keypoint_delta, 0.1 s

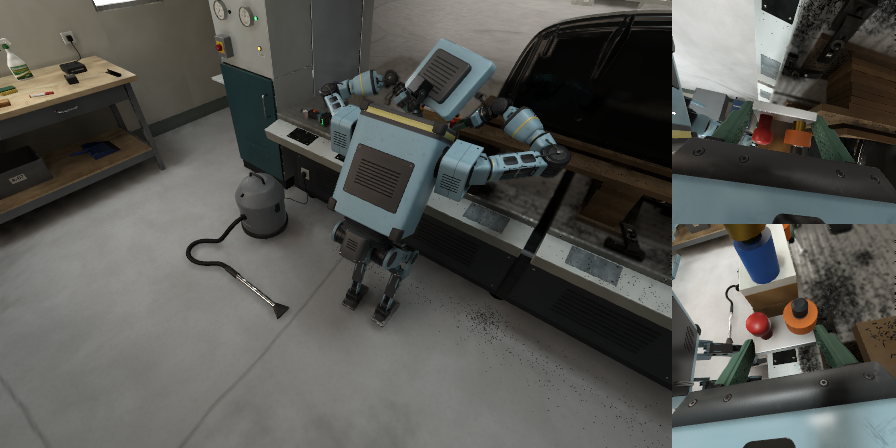R 573 721 1409, -62 65 44, 59 1 81, 80. L 404 722 1532, 62 65 -44, 58 0 81, 80. Base. Camera 1046, 1 70 72, 100 -1 0

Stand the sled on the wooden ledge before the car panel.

R499497497506500509494498493 L498497499495499491506498507 B509501506
